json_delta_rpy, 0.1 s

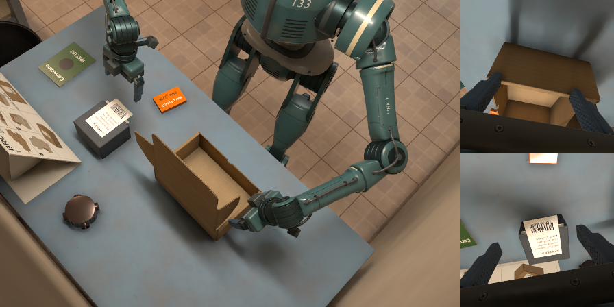R 410 -278 176, 13 -4 -99, 18 98 -1, 110. L 489 198 94, -10 -47 -88, 98 -20 0, 100. Base. Camera 965 318 1359, -42 -18 -89, -55 83 9

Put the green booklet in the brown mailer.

{"right": {"position": {"x": -2.9, "y": -26.1, "z": -7.6}, "rotation": {"roll": 0.3, "pitch": 0.6, "yaw": 0.5}}}
